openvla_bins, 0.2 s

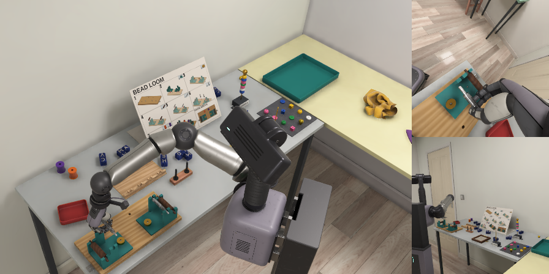R -330 298 1519, 26 46 85, -67 72 -19, 8, tips 12 28 104, 20 49 105, 5 48 105, -8 36 47. Base. Camera 2210, 7 -73 -68

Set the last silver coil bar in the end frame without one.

126 142 128 131 131 125 0 128 128 128 128 128 128 128 128 128 128 128 128 128 128 128
